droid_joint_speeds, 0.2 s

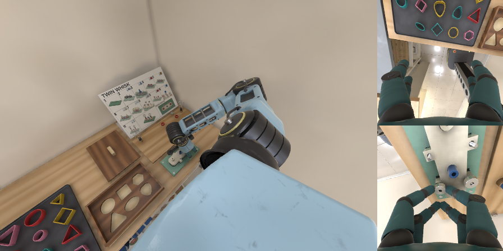R joints 29 76 -69 125 -130 86 -102, 280 -356 63, -12 -30 -94, 92 -40 1, 17, tips 19 -16 130, 19 17 131, -19 6 131, -19 -6 131. L joints -45 80 54 132 90 -101 125, 328 363 288, 0 0 -100, 0 -100 0, 112, tips 19 66 131, 19 -66 131, -19 -66 131, -19 66 131. Torso joints 873. Base. Head -56 51. Camera 95 -64 689, 35 -53 -77, -83 -56 0

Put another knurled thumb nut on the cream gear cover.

[0.00, 0.01, 0.01, 0.00, 0.01, 0.00, -0.01, 0.82, 0.000, -0.028, 0.007, 0.000, 0.041, 0.011, 0.000, 0.049, 0.017, 0.000, -0.048, 0.017, 0.00, 0.00, 0.00, 0.00, 0.00, 0.00, 0.00, 0.00, 0.000, 0.000, 0.000, 0.000, 0.000, 0.000, 0.000, 0.000, 0.000, 0.000, 0.000, 0.000, 0.000, 0.000, 0.000, 0.00, 0.00, 0.00]
